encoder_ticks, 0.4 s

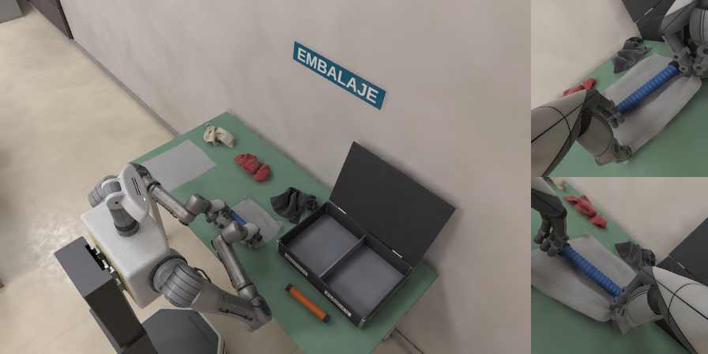R joints 27 25 -62 115 1 -88 67, 526 -37 45, 0 0 -100, 99 10 0, 0, tips 17 42 135, 25 53 135, 6 53 136, -11 51 131. L joints 32 47 -74 125 5 -81 86, 506 145 41, 1 0 -100, -100 2 -1, 42, tips 14 -22 135, 25 -80 136, 6 -79 136, -11 -80 131. Torso joints 791. Base. Camera -128 -791 1603, 47 47 -75, 73 -69 2
2358,2329,1347,3360,2063,1047,2810,0,17,42,135,25,53,135,6,53,136,-11,51,131,2417,2582,1209,3471,2105,1125,3025,42,14,-22,135,25,-80,136,6,-79,136,-11,-80,131,791,0,0,2048

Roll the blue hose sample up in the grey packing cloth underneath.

2358,2329,1346,3359,2062,1049,2810,0,21,75,121,20,36,128,6,43,130,-11,52,131,2413,2579,1195,3447,2091,1148,3034,42,14,-22,135,25,-80,136,7,-79,136,-11,-80,132,792,0,0,2048
